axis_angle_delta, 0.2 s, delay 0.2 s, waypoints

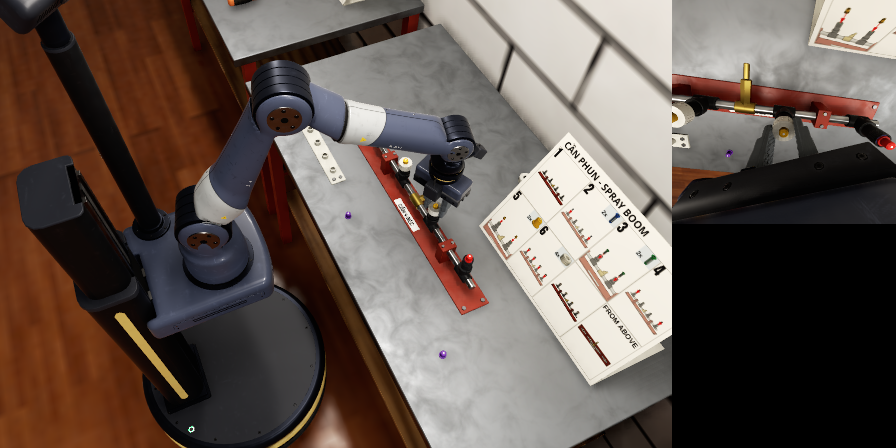R 536 -141 119, 0 0 -100, 43 -90 0, 29. Base. Camera 57 -695 1130, 22 50 -84, 92 -40 0

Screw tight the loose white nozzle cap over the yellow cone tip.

position: 0.0 0.1 0.1; rotation: 0.49 0.43 0.76 0.2; gripper: 4.4
base: 0.0 0.0 0.0
